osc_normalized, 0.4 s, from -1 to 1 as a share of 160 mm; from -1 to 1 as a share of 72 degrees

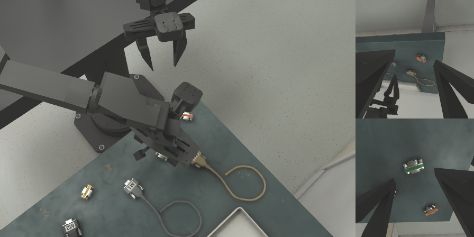R 496 -115 850, -2 7 -100, -97 -25 0, 52. L 352 7 896, 44 -24 -87, 41 91 -4, 52. Camera 654 -240 1501, -27 28 -92, 65 76 4

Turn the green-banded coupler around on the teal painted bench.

[0.007, -0.003, -0.027, -0.006, -0.003, 0.006, -0.58, 0.000, 0.000, 0.000, 0.000, 0.000, 0.000, -0.58]
